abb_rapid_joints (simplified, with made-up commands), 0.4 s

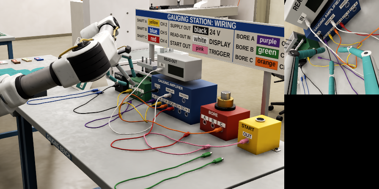R joints 131 39 -95 106 -96 64 44, 667 0 1023, 62 30 -72, -63 -35 -69, 43, tips 0 -28 200, 24 13 200, -24 14 199. Torso joints 184. Base. Camera 61 -1521 1447, 38 88 -28, 92 -40 -1
MoveAbsJ [131.2,39.3,-95.3,105.8,-96.0,63.9,43.8], v10, fine, tool0;
g_MoveTo 42.8;
Set_thumb [0.0,-28.3,199.7];
Set_index [24.0,13.4,199.7];
Set_middle [-23.8,14.0,199.5];
Set_torso [183.5];
Set_base [0.0,0.0,0.0];

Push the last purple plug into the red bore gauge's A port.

MoveAbsJ [124.6,26.5,-93.6,94.2,-91.1,60.6,31.0], v300, fine, tool0;
g_MoveTo 42.9;
Set_thumb [0.0,-28.8,199.4];
Set_index [23.7,13.3,199.2];
Set_middle [-23.7,13.9,199.5];
Set_base [-0.2,0.0,0.0];
